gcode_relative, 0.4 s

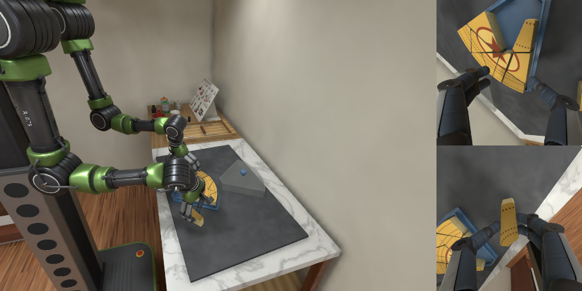R 432 -276 976, 0 -1 -100, -79 -61 0, 23, tips 0 -21 145, 12 18 146, -12 20 146. L 472 -20 983, 41 -25 -88, -50 74 -45, 65, tips 0 42 145, 12 -40 147, -12 -40 146. Base. Camera 323 -819 1585, 28 82 -50, 95 -31 4

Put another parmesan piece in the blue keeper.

T1 G91 G1 X-7.3 Y96.3 Z2.0 A0.1 B-0.2 C9.9 S8.9
T2 G91 G1 X-17.7 Y38.1 Z-8.5 A-10.4 B14.2 C35.2 S65.0
